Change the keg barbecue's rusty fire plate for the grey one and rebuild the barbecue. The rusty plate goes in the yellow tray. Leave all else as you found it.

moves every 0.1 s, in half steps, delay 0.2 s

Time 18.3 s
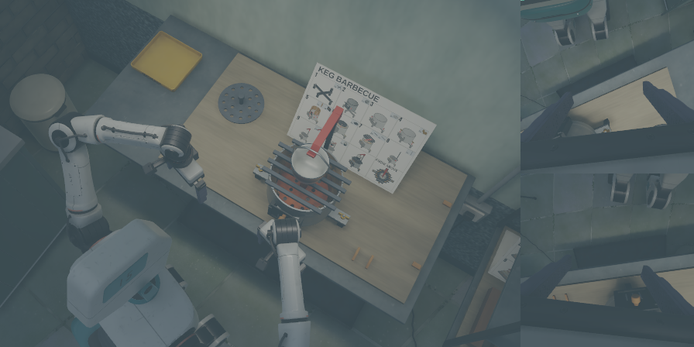C567 R525867340500600500433500574128e529812266 L459848388500600500433500574128e389802404

hold
R500496500 L500496500
R500488500e500488500 L500488500e500488500
R500478500e500476500 L500478500e500476500
R500466500e500466500 L500466500e500464500
R500456500e500460500 L500458500e500460500
R500448500e498456501 L500448500e502456499
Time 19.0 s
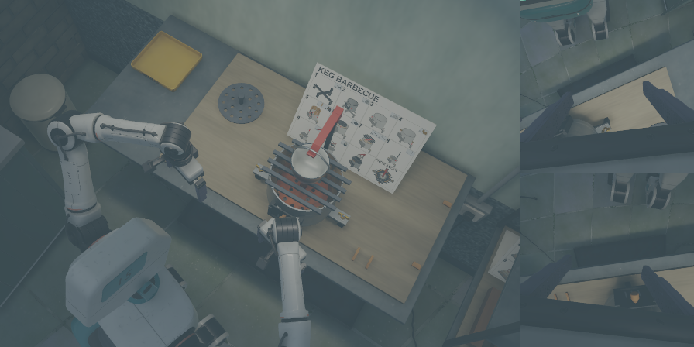C567 R525863340500600500433500574128e529810266 L459845388500600500433500574128e389800404

R500450500e498456501 L500450500e502456499
R500456500e498456501 L500456500e500458500
R500460500e500458500 L500460500e500458500
R500460500e500458500 L500458500e500458500
R500458500e500458500 L500458500e500458500
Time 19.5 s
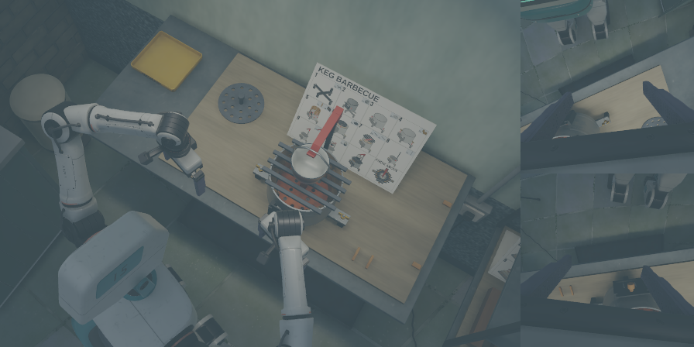C567 R525852340500600500433500574128e528798266 L459833388500600500433500574128e389788403

R500458500e500458500 L500458500e500458500
R500458500e500458500 L500458500e500458500
R500460500e500460500 L500460500e500458500
R500462500e500460500 L500462500e500460500
R500462500e500460500 L500462500e500460500
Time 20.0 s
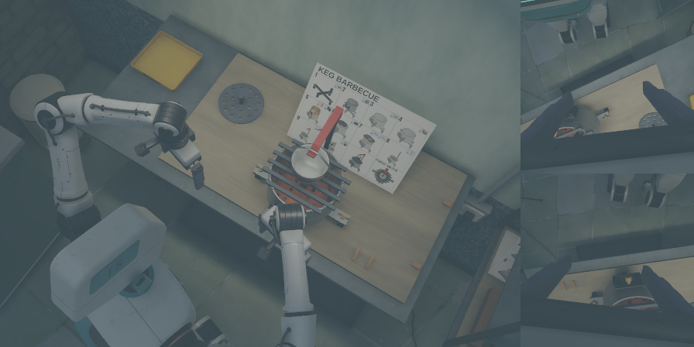C567 R525839340500600500433500574128e528787266 L459820389500600500433500574128e389777403

R500460500e500460500 L500460500e500460500
R500458500e500460500 L500460500e500460500
R500460500e500460500 L500460500e500460500
R500460500e500460500 L500460500e500460500
R500464500e500460500 L500464500e498460501
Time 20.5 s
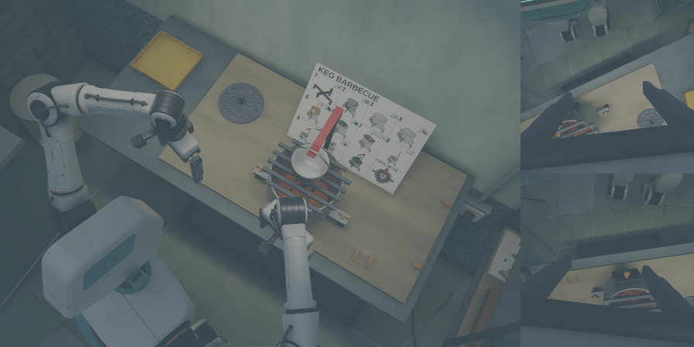C567 R525828340500600500433500574128e528776266 L459809388500600500433500574128e389766403

R500472500e504462499 L500472500e498462504
R500484500e504474499 L500482500e498474504
R500494500
hold
hold
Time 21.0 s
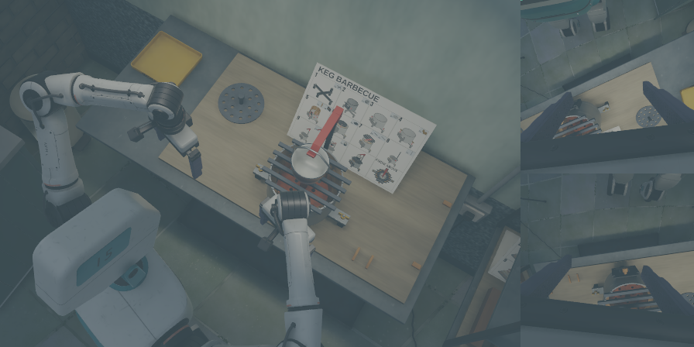C567 R525821340500600500433500574128e529766266 L459802388500600500433500574128e388756404

hold
hold
B502500501
B512500508
B527500518
B541501528
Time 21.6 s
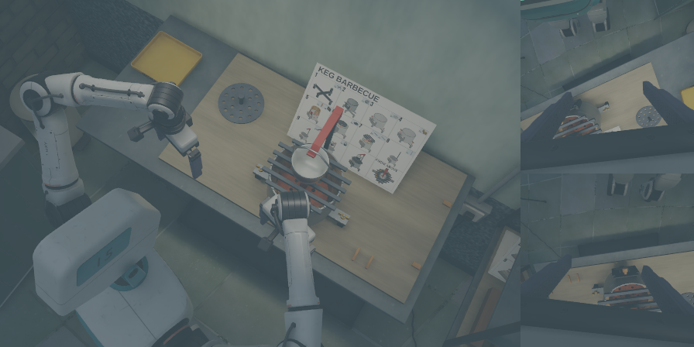C567 R525821340500600500433500574128e529766266 L459802388500600500433500574128e389756404

R506504508 B550502533
B551502534
B545501530
B532500522
B516500511
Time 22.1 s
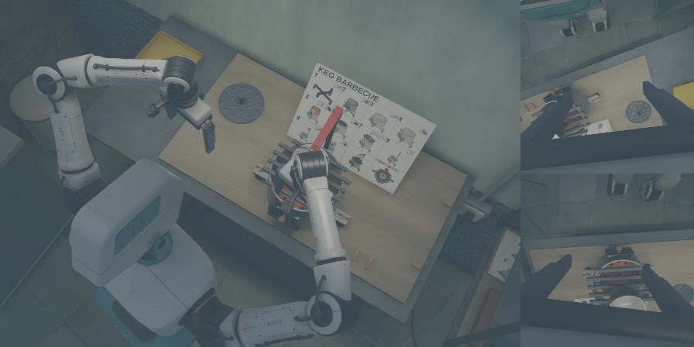C567 R537821366500600500426500567128e547766292 L466802407500600500426500567128e394756415

hold
hold
hold
hold
hold
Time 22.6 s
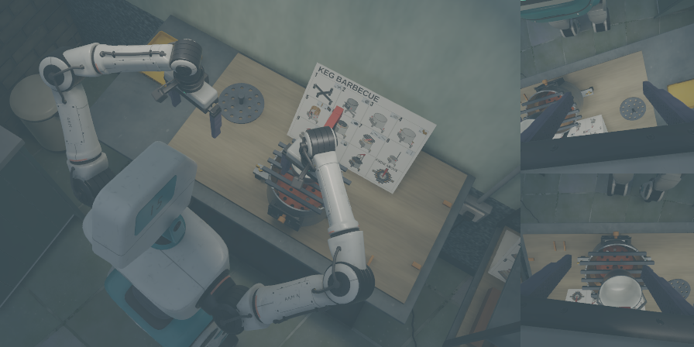C567 R540821376500600500423500564128e554766304 L468802415500600500423500564128e396756420

hold
hold
E497504
E481523
E458551
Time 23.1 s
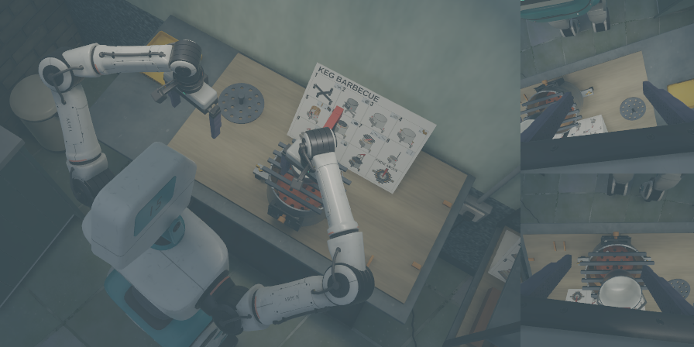C567 R540821376500600500423500564128e554766303 L468802415500600500423500564128e396756420

E438576
E433582
E447565
hold
hold
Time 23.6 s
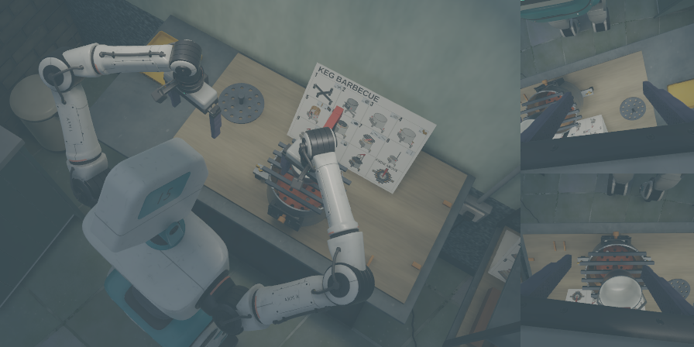C567 R540821376500600500423500564128e554766303 L468802415500600500423500564128e396756420

hold
hold
hold
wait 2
L507502501501504498500
L517504499501510496500
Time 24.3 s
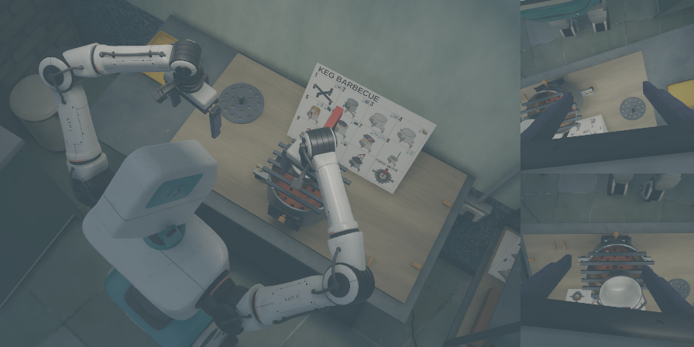C567 R540821376500600500423500564128e554766303 L468802415500600500423500564128e396756420

L531506498501518493500
L544508498502524488500
L554510499503528484500
L558512497501532483500
L558512497501534483500e519510511
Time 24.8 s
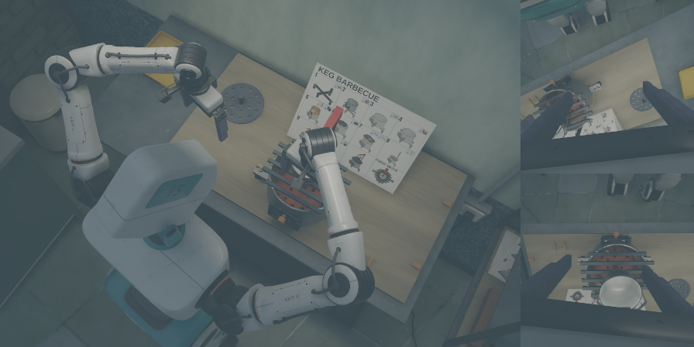C567 R540821376500600500423500564128e554766303 L475803414507600501434504575128e398757422

L559512495503534484500e519508511
L559512495504534483500e521512515
L559512495503534481500e520514517
L559512495501534483500
L559510495501534483500
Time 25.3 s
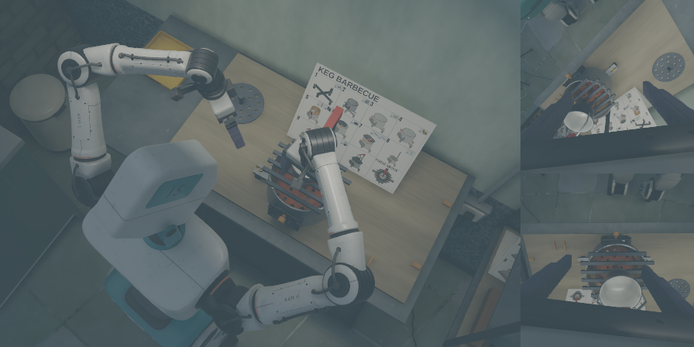C567 R540821376500600500423500564128e554766303 L492807413522597499462510592128e404759425

L559510495503532484500
L558510494504532483500
L557512491503534481500
L556512493501534483500e524522515
L556514493501532483500
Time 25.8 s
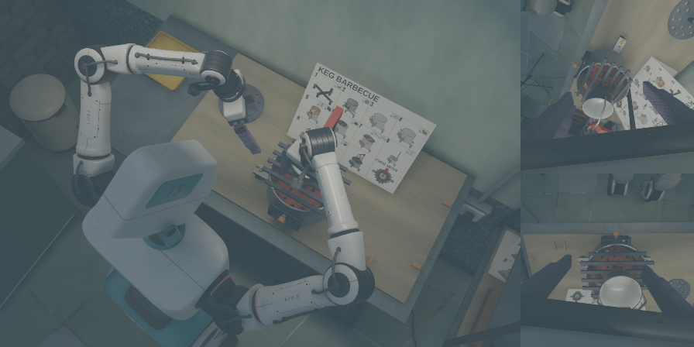C567 R540821376500600500423500564128e554766303 L506809412534594493491511599128e411765430

L555514491503532484500
L555512491503534484500
L555512491501534483500
L555514491501532483500
L553518490501532483500e535530509
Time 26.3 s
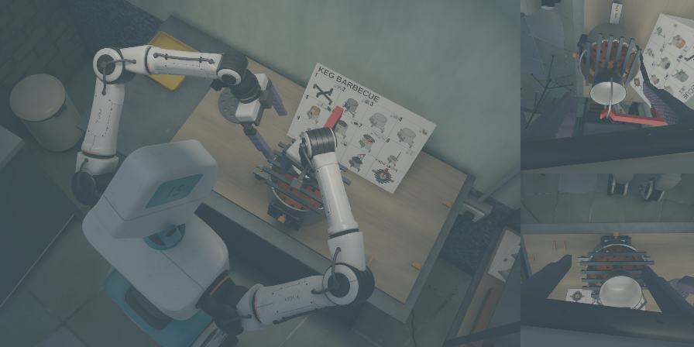C567 R540821376500600500423500564128e554766303 L523813410544588481528507596128e420772434

L555532484502526486500
L554546480502520488500
L540542481
L525534490
L515526492
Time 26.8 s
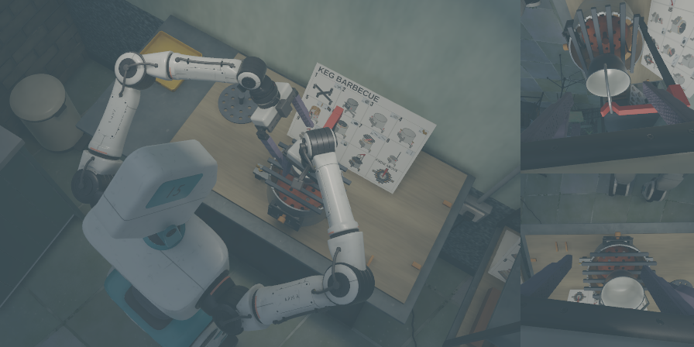C567 R541822375501600498424502565126e554766303 L537821406548582469552501585128e430781437

hold
hold
L499498502501500498500
hold
hold
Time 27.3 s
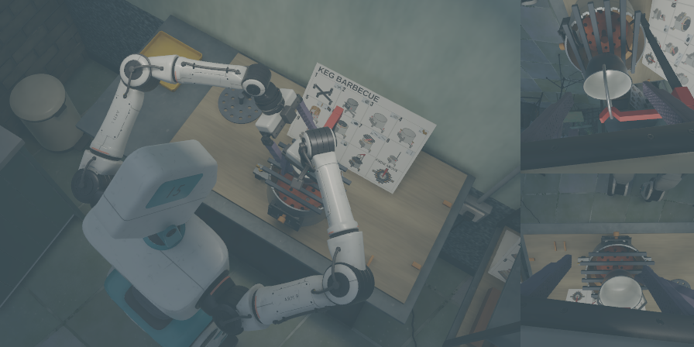C567 R540821376500600500423500564128e554766303 L539824405549582470551500586128e433783437

L505510497
L511520493
L520534488e518506494
L526544485
L531554482502498501500
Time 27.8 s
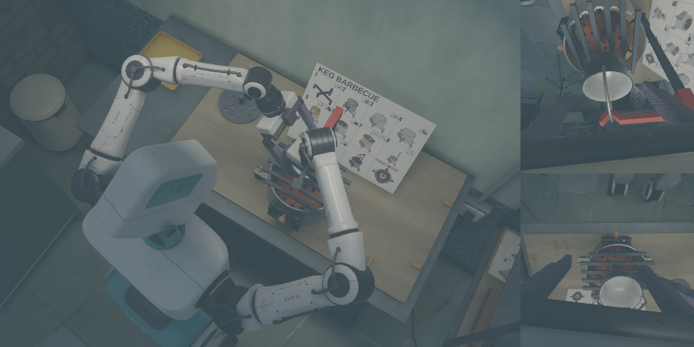C567 R540821376500600499423501564127e554766303 L541827404549582470552500586128e434784437

L534560482
L531556482
L529550485507492498460
L524538487510490498460
L521530491511488499460
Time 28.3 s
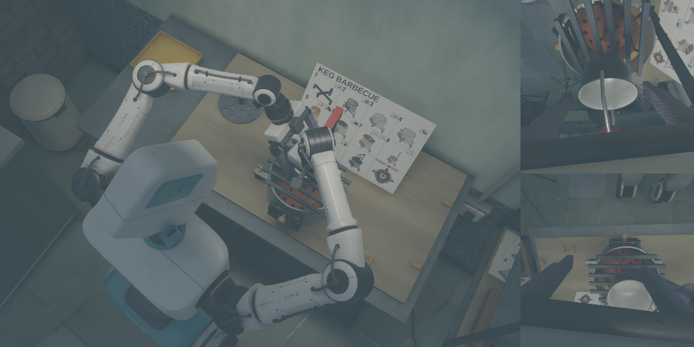C567 R543824374505600493425508565122e554766305 L545835401547581465555504583128e439789437

L519516493511486499460
L504504501508490499490
L503504500504494498490
L500504500503498500490
hold
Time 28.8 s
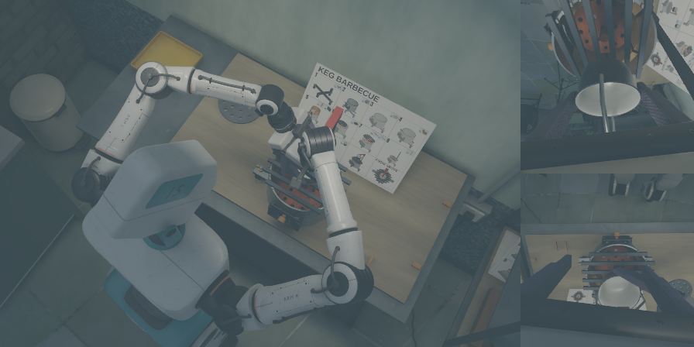C567 R540821376501600499423501564128e554766304 L548839400549582470551501586107e441789435

hold
hold
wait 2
L498492499
L498482496
L490476481e492476494
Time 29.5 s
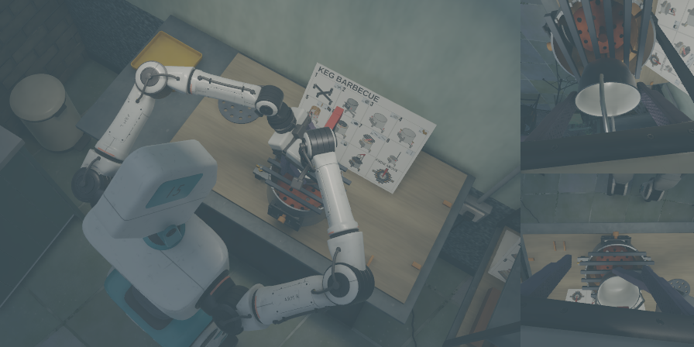C567 R540821376500600500423500564128e554766303 L548839400549582471551500586107e441788435

L478476468
L461482459
L442488454
L417494471e432478521
L395496500e403484533
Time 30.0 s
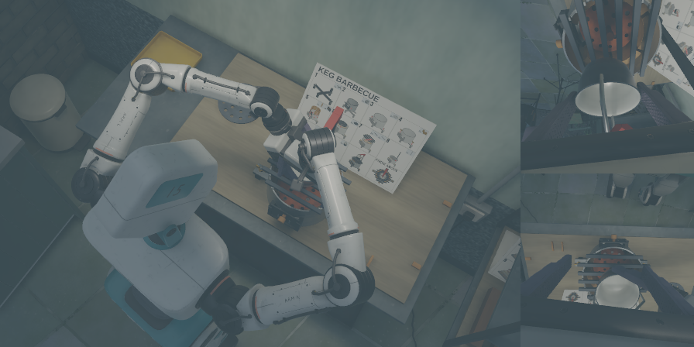C567 R538820375498600500421499561128e554766303 L545836397549582471550501587107e439785435

L379502513e383498542
L375518520e380516542
L401530545e395530534
L414548542e413538525
L424560540e421542519
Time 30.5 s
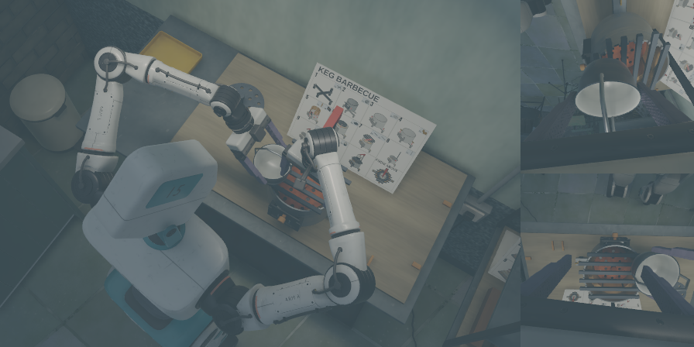C567 R540821376498600500422499562128e555767303 L518839400550582471551499586107e416784442

L431570538e426548516
L439578535e438548511
L447590528e452546507
L462602520e471546507
L471604515e484546507
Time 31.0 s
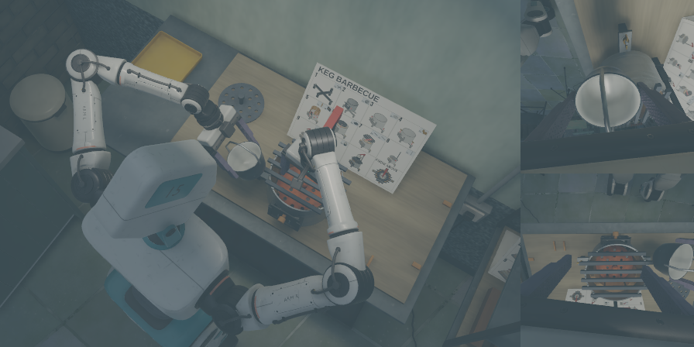C567 R540821376500600500423500564128e554766303 L499857410550582472550499586107e394795447

L476600516e488544505
L476600516e489540504
L477600515e492538504
L478596513
L484582510
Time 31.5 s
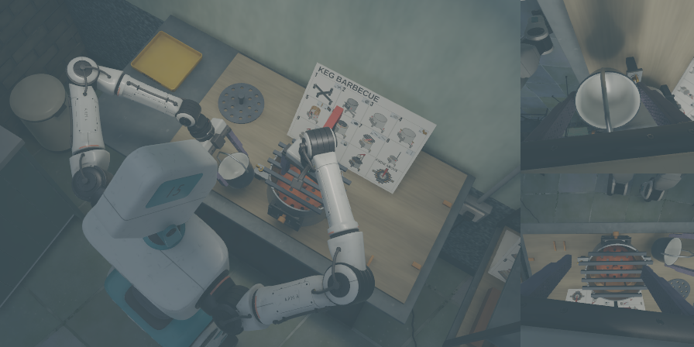C567 R540821376500600500423500564128e554766303 L492886415549582471551500586107e389808449

L489566507
L495546503
L497530500500500500521
L494522500
hold
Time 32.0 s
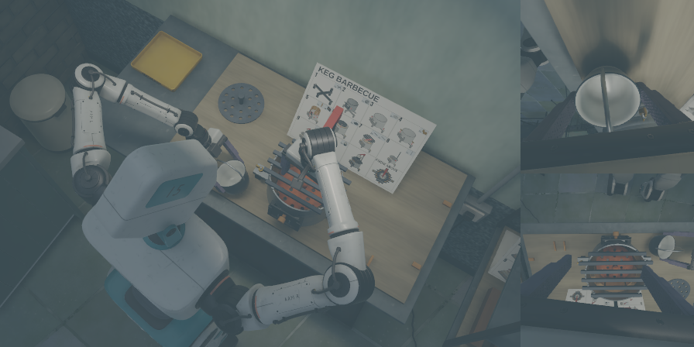C567 R540821376500600500423500564128e554766303 L489903416550581471551499586107e389816450

L497512497
hold
hold
hold
hold
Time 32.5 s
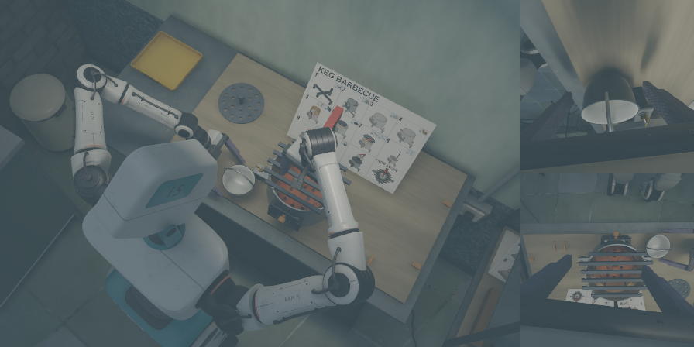C567 R540821376500600500423500564128e554766303 L489906416549582471551500586128e389818450

R501504498499504502460
R501508496499508504460
R502514494499516507460
R504518493498524512500
R505522491498530514460
R505524491497532516460
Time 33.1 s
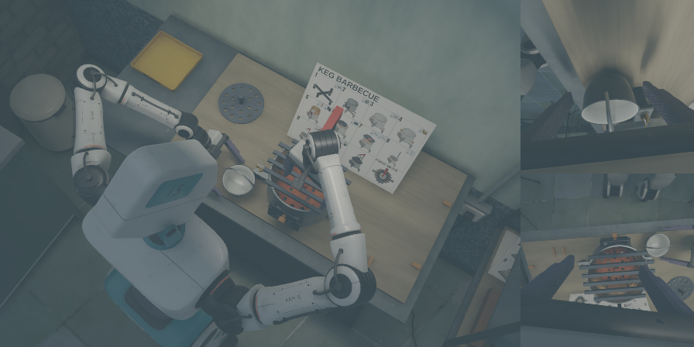C567 R540823375496600499429498571108e555767303 L489906416549582471551500586128e389818450

R503526490497532516460
R505526491497534516460e513516479
R505524494499534517460e510514479
R504524495499532517460
R504524498498532514476
